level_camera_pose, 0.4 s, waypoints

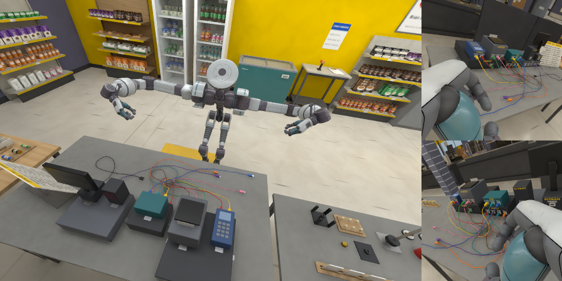R -497 705 994, 76 65 6, 8 0 -100, 10, tips 24 36 133, 26 80 135, 9 54 92. L 584 667 900, -68 64 35, 45 -1 89, 10, tips 24 -37 133, 26 -80 135, 9 -54 93. Base. Camera 1013, 6 67 74, 100 -9 0
R376676499576565506508500400010t500500500i500500500m500500500 L646667475432564535545499589010t500500500i500500500m500500500 B500500500

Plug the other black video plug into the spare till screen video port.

R376678495576565504505500400015t500496500i500504500 Lt499500500 B500501500
